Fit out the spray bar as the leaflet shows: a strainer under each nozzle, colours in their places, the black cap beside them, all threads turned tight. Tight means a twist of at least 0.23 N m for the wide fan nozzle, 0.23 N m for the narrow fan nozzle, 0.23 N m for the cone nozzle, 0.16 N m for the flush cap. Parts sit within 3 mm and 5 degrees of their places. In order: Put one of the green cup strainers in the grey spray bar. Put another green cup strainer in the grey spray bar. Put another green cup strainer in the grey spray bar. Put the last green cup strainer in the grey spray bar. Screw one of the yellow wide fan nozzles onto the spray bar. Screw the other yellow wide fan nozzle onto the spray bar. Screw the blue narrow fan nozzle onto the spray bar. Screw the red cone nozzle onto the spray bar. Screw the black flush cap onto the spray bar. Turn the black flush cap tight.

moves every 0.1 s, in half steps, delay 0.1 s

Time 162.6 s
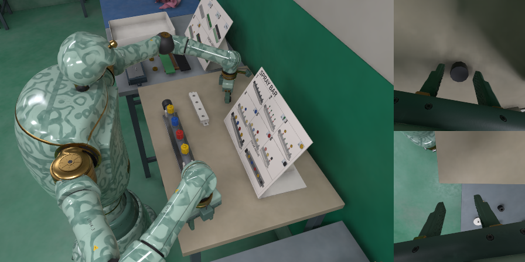C547 R498724361500600500586500551052e454680304 L532760539500600500481500402052e461688547

L498506500
hold
L500498500500500500460
L500498500500500500460
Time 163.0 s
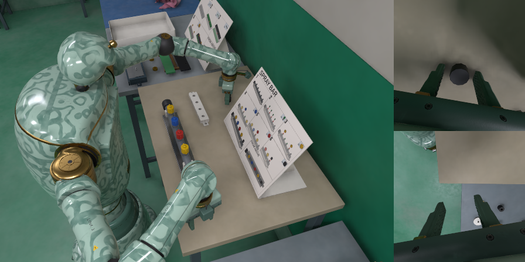C547 R498724361500600500586500551052e454680304 L532761539500600500481500402037e461688547

L500498500500500500463
hold
L498496500
L498478500
L498454496e497470508
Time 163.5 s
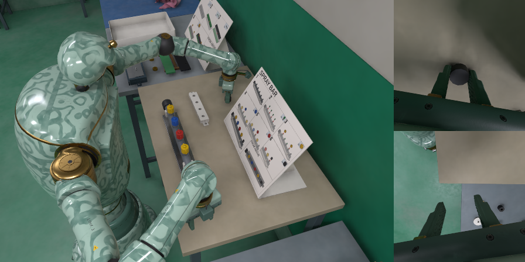C547 R498724361500600500586500551052e454680304 L532759539500600500481500402031e461687547

L493426481500498500500
L487408465500494500500
L477414442500492502500
L470428421500490502500
